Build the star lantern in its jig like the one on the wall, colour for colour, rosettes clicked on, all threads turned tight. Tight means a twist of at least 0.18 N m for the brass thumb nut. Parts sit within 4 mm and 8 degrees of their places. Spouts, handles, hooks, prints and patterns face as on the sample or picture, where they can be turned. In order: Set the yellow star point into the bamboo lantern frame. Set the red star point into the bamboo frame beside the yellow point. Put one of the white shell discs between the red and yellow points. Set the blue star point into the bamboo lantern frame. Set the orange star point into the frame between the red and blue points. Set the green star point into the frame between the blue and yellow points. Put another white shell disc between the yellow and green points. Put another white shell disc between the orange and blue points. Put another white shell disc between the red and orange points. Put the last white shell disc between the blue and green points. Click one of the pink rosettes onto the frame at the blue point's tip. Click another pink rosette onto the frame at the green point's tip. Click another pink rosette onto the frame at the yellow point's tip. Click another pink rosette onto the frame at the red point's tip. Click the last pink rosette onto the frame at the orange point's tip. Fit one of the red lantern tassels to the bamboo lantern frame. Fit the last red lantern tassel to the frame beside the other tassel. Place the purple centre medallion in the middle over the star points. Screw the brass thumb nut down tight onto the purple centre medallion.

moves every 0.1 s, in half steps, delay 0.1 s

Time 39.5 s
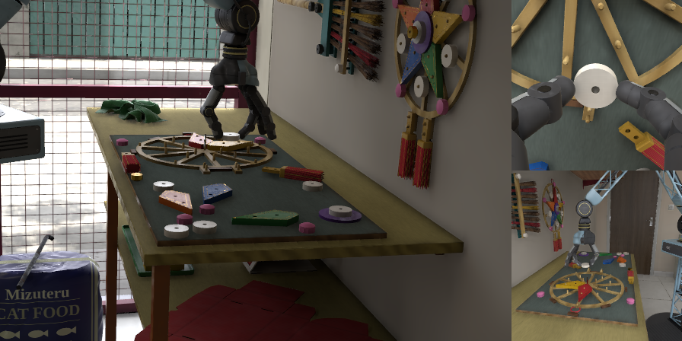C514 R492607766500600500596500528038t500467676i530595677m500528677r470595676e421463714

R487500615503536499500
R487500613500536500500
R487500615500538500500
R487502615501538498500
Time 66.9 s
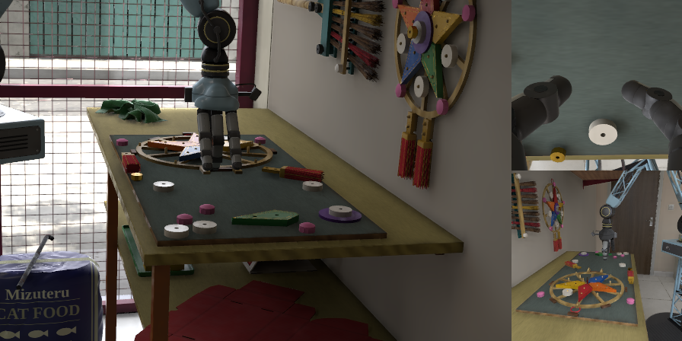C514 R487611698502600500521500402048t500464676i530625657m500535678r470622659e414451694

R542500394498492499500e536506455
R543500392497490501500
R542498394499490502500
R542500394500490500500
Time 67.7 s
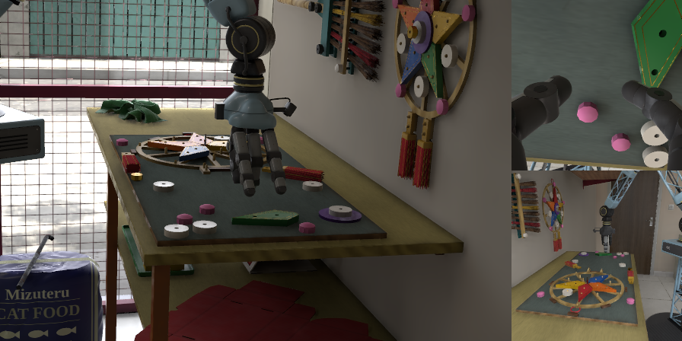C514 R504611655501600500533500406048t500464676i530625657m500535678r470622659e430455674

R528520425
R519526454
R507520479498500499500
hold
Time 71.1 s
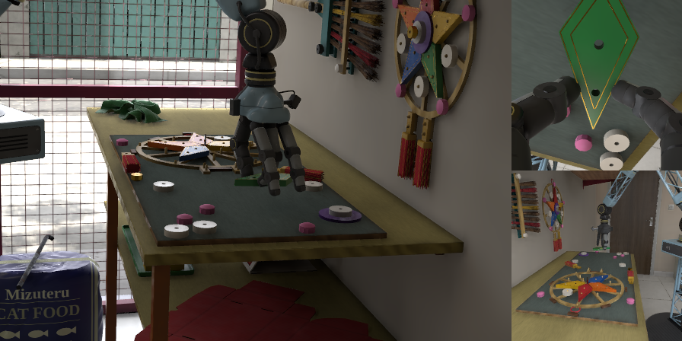C514 R507607662501600500564500423028t500472675i530600675m500524677r470601674e427454675

R493500583502460501500t500520493m500470487r500496502
R493500583502460501500
R492500584502460501500t500520493m500469487r500498501
R492498584500460500500r500498500
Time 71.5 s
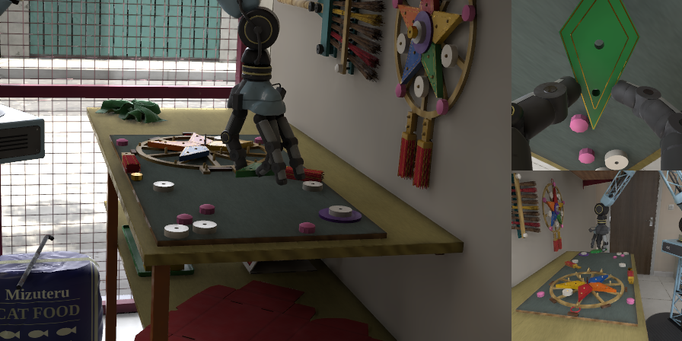C514 R505607679500600500583500444027t500473675i530599675m500524677r470597676e426453679

R490498584500460500500
R492500584502460501500
R493500583502460501500
R493500583503460499500
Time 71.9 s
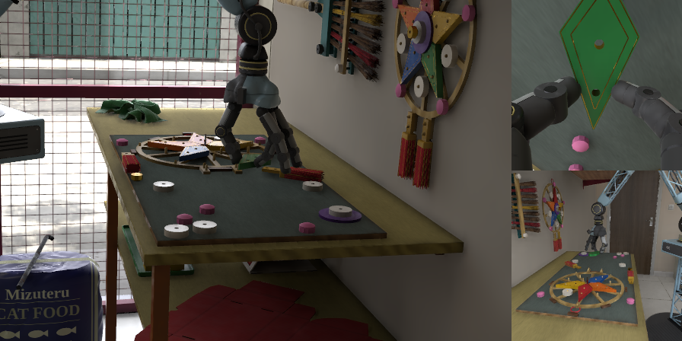C514 R503607696500600500595500470027t500473675i530599675m500524677r470595676e425454683

R492500584501460498500
R493500583500462500500
R492500584500462500500
R491500582502460501500
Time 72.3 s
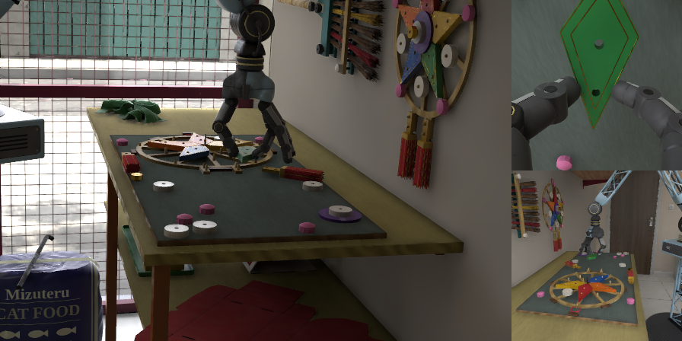C514 R502607713500600500600500497027t500473675i530599675m500524677r470595676e425455688

R490500584502460501500
R493500583500460500500
R493500583501460498500e510512518
R492498584503460499500
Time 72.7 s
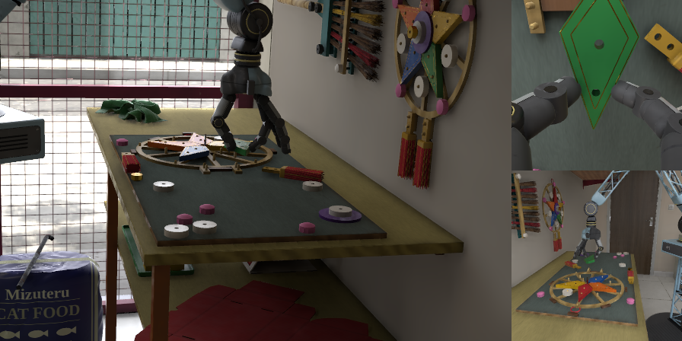C514 R500607730500600500597500526027t500473675i530599675m500524677r470595676e427457693

R493500583502462501500
R492500584500460500500
R492500584500460500500
R493500583503460499500
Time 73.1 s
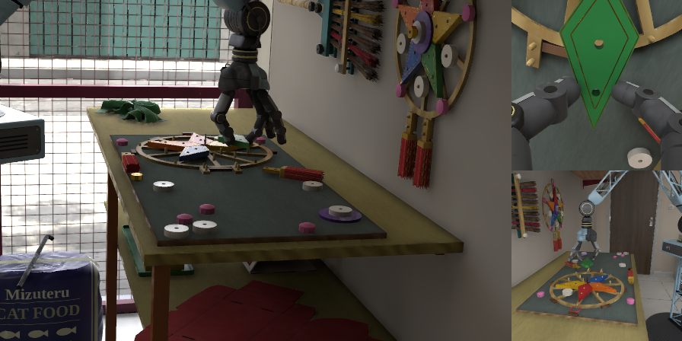C514 R498607747500600500586500552027t500473675i530599675m500524677r470595676e429460698

R493502583503462499500
R492508580500464500500
R492514575500470500500
R495526555500480500500
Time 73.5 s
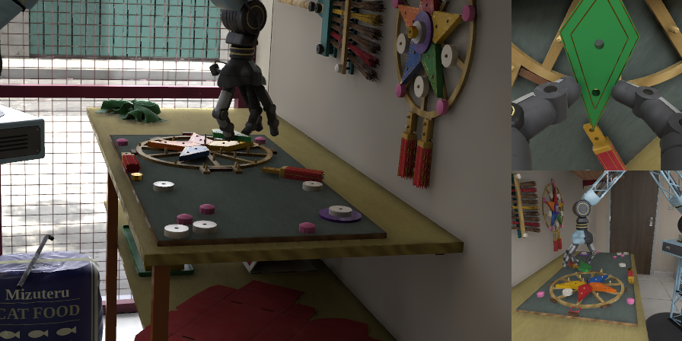C514 R497608764500600500569500572027t500473675i530599675m500524677r470595676e432465704

R496536527501488498500
R498528508t500518494m500472488r500499501
Rt500513496i500499500m500480492r500498501
R500498500t500509498m500484495
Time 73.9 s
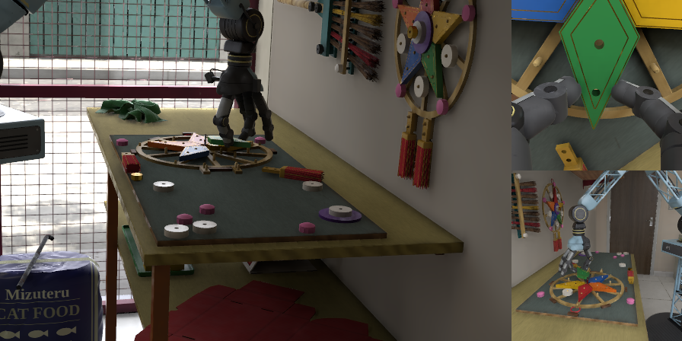C514 R496614769500600500563499578027t500473675i530599675m500524677r470595676e434468707

Rt500508498m500486496
Ri500498501
R500502500503500503500r500501500
R498508499506498505500
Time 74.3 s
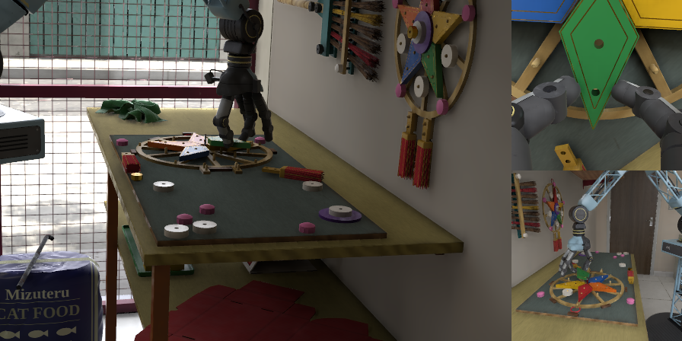C514 R496613769500600501563499577029t500472676i530597676m500524678r470593677e435468707

R499514497508498506500
R499514497
R500514500
R499516502
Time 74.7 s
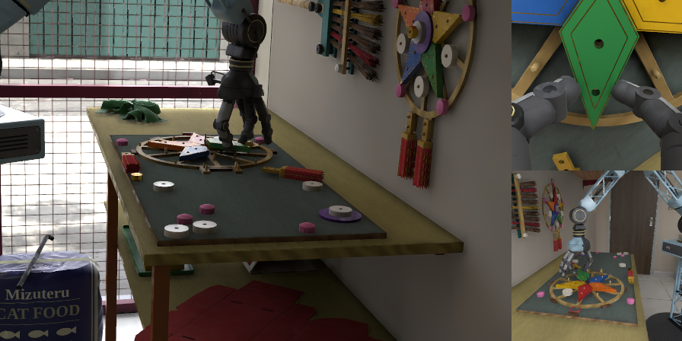C514 R496616769497600505563498578029t500472676i530596676m500524678r470594676e438470705

R500518500
R500522500
R500520500
hold
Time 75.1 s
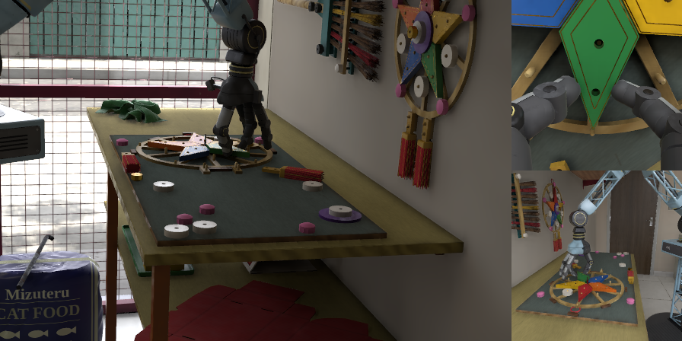C514 R496620769497600505563498578029t500472676i530596676m500524678r470594676e439472706

hold
Rt500510497m500484494
Rt500509497m500486495
Rt500507498m500489496
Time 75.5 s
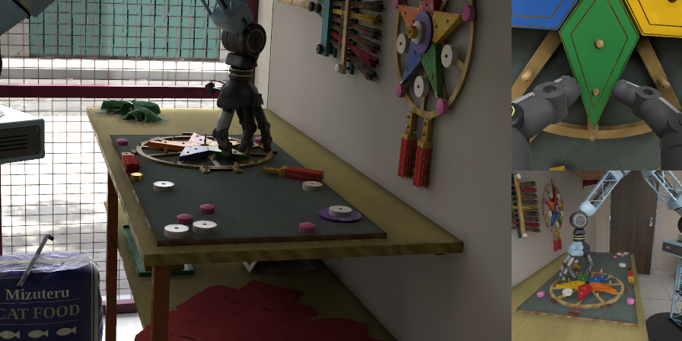C514 R496621769497600505563498578029t500472676i530596676m500524678r470594676e439472706

Rt500502499m500496499
Rt500499500m500501500
hold
Rt500499500m500501500
Rt500499500
Rt500497500m500503500
Rt500494500i500510495m500506500r500510495
Rt500495500i500517490r500519490
Rt500497500i500521487r500523486
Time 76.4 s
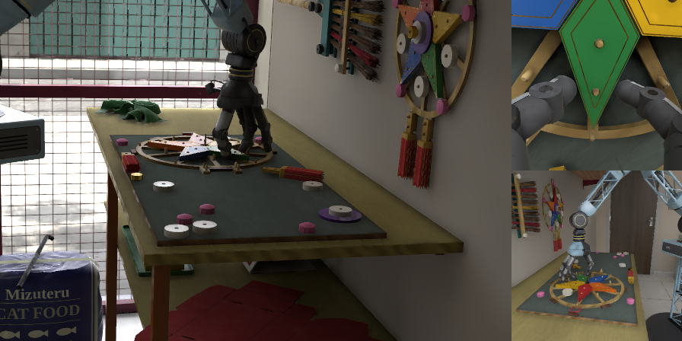C514 R496621769497600505563498578041t500466676i530603673m500531678r470603672e439472706

R500496500i500518487
R501478498t500497500i500513490m500504500r500510492
R505458494t500493500i500508493m500507500r500508493
R526450468
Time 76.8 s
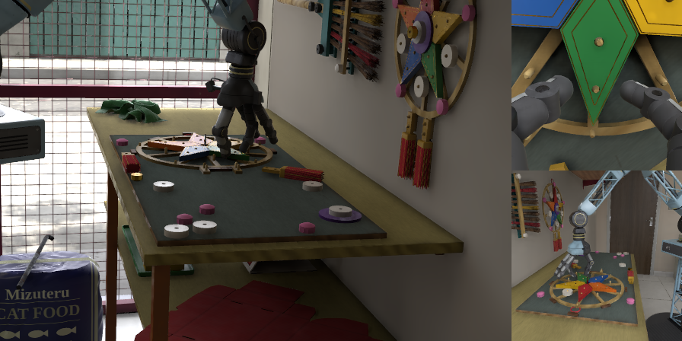C514 R496617769497600505563498578048t500463676i530622659m500535678r470620661e438470705

R548456439500498500500
R566474414498496499500r500502498
R569488408i500501499
R571498409498498499500
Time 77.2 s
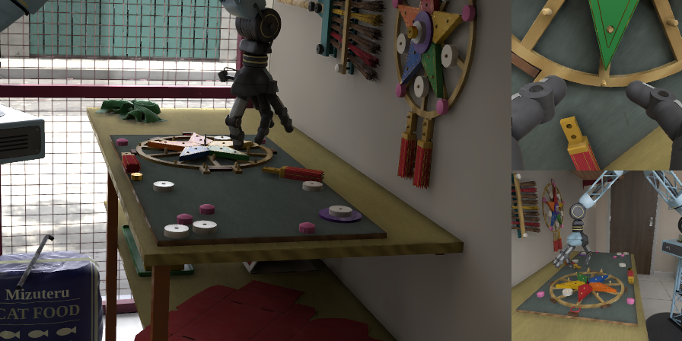C514 R508611754498600504561498579056t500459676i530624657m500539678r470624657e440468695

R571500407498496499500
R572500406496496498500
R570500407496496498500
R571500407e530516454
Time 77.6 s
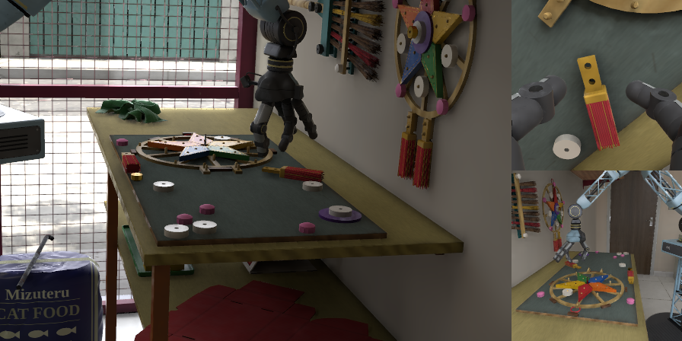C514 R522610735499600503559499581057t500459676i530625657m500539678r470624657e445470687

R571500407496498498500e531518452
R571504407497496497500e531520457
R565510416
R550520435
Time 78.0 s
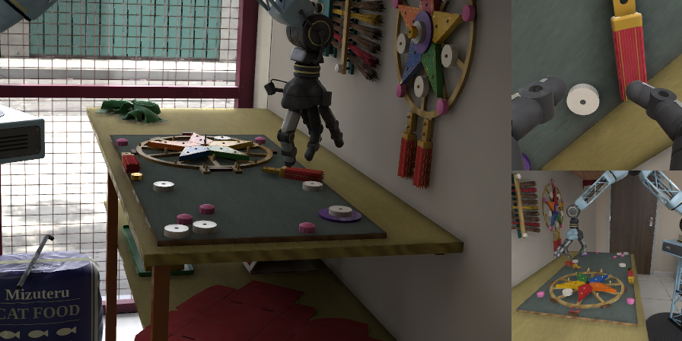C514 R536611717500600501557499582057t500459676i530625657m500539678r470624657e452474678

R533526458498500499500
R513520482
R504506495
hold
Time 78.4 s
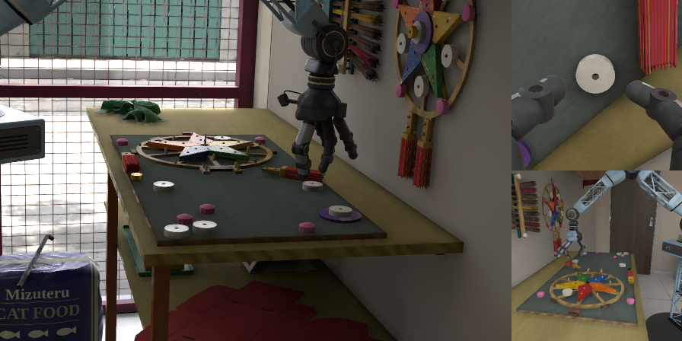C514 R541615711500600501557500582057t500459676i530625657m500539678r470624657e455477676

hold
hold
R499512502
R499524502
R500532500
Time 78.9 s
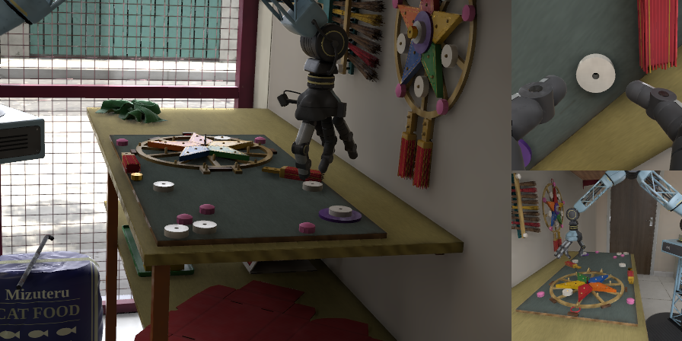C514 R541616711500600500557500582057t500459676i530625657m500539678r470624657e456478676

R500530500
R500524500
R500518500
R500510500
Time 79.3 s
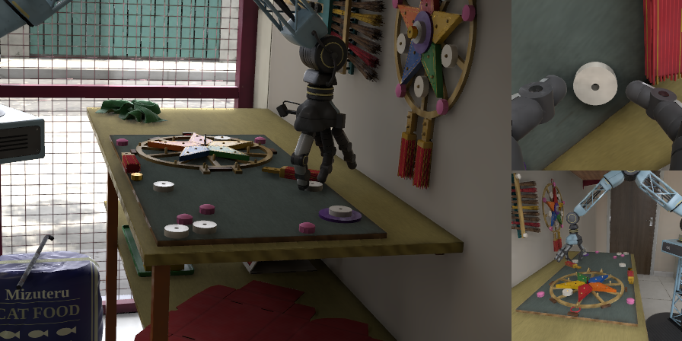C514 R541622711500600500557500582057t500459676i530625657m500539678r470624657e458481677

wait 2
Rt500502500m500499500
Rt500505500m500495500
Rt500509500m500492500
Rt500512500m500488500
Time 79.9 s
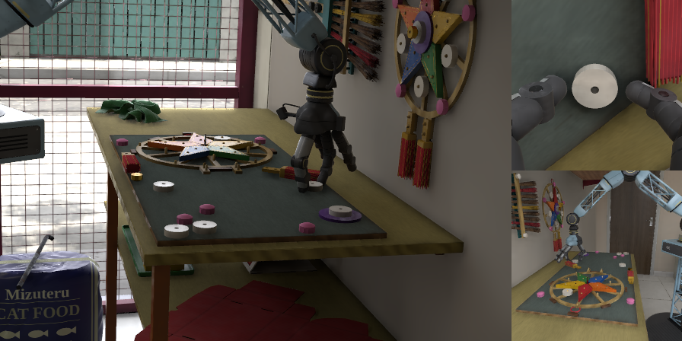C514 R541622711500600500557500582054t500460676i530625657m500538678r470624657e458481677

Rt500501500m500499500
Rt500507498i500497503m500493498r500497503
Rt500512497i500493506m500486496r500494505
Rt500516496i500493506m500480494r500493506
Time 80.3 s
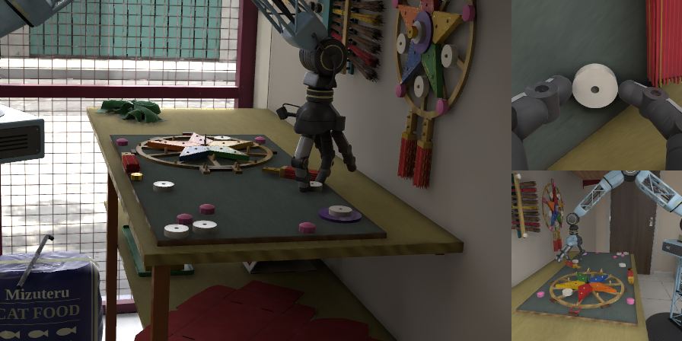C514 R541623711500600500557500582041t500465676i530624658m500530677r470623658e458481677

Ri500492506m500484496r500492506
Ri500492506r500492506
R500498500i500492506r500492506
R499480502t500514497i500492505m500484496r500492505
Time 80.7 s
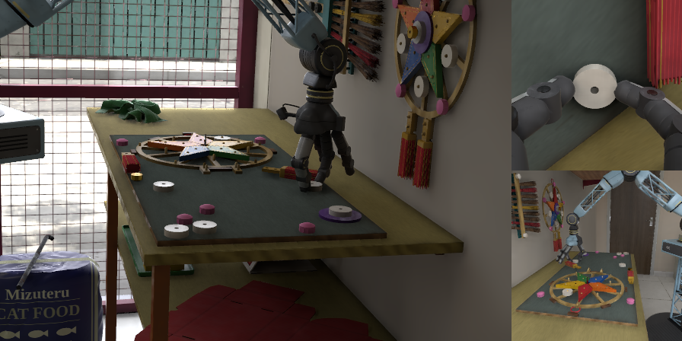C514 R541623711500600500557500582037t500467675i530614665m500527677r470614665e458481677

R499456502i500492505m500483495r500492505
R497422507501496498500i500492505r500492505
R492402516500492500500t500512497i500492505r500492505
R480398539500488500500i500492504r500492504
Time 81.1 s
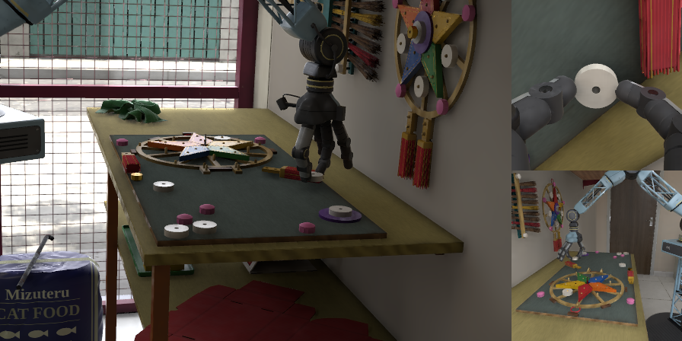C514 R540612712501600501555499583037t500468676i530605672m500528677r470605671e452474676

R470414561500488500500r500493504
R460444583500486500500
R453472597499486502500i500496502m500482494r500496502
R450492604499486502500
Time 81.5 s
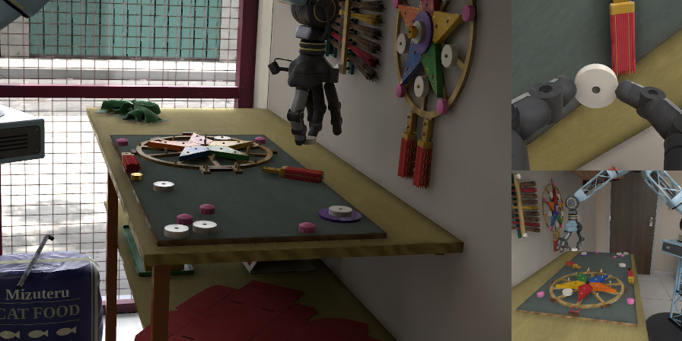C514 R534597725501600501548499588037t500468676i530598675m500528677r470597676e445468681

R447498605499488502500
R446498603500488500500
R448500604500486500500
R447500605502486501500e493506539
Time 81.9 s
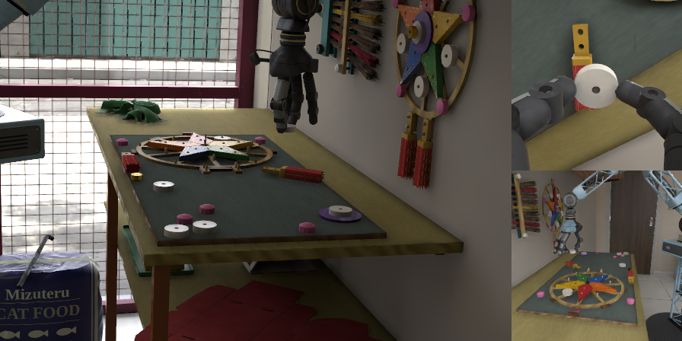C514 R523596746500600500540500592037t500468676i530594677m500528677r470595676e442467691

R447500605502486501500
R448502604502486501500
R448506604500486500500
R455522594500488500500
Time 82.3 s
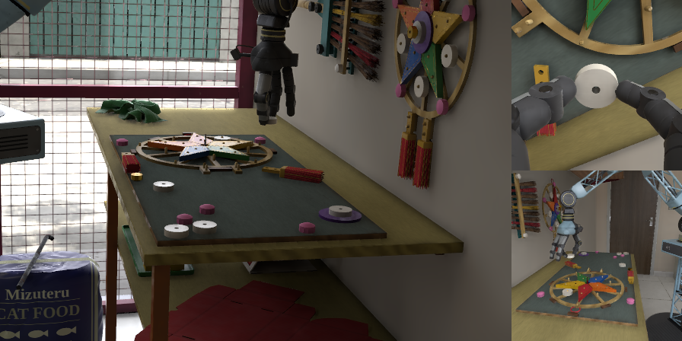C514 R512596768500600501530500595037t500468676i530594677m500528677r470595676e440469700

R461538579500490500500
R471554557502490501500
R481564537502492501500
R491564516501494498500
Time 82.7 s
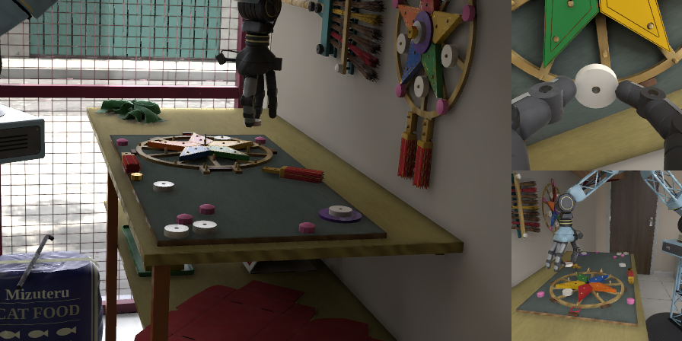C514 R505605782499600500523500597037t500468676i530594677m500528677r470595676e442475708

R498554504
R500530500
R501512498
hold
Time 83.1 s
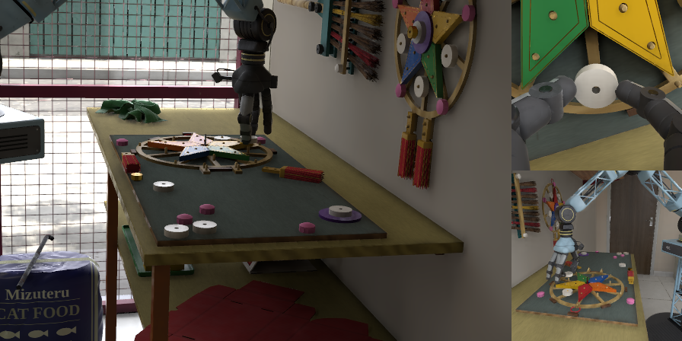C514 R504614784500600500521500598037t500468676i530594677m500528677r470595676e444478711

hold
R498504499
R499510497
R498514499
